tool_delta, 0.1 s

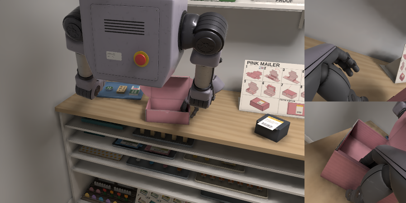R 206 709 1276, -13 99 -4, -98 -12 18, 17, tips 15 30 124, 22 61 125, 5 64 125, -12 62 121, -31 63 110. L -14 584 1447, 85 37 -37, -40 0 -92, 52, tips 15 -13 124, 23 -80 126, 5 -80 126, -14 -80 122, -35 -81 110. Base. Camera 1593, 0 44 90, 100 -1 0

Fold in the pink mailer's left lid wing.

R500499500500499509492t500504500i499495500m500495500r500495500l501496500 L494488498497500501500t500500500i500500500m500500500r500500500l500500500 B500500500
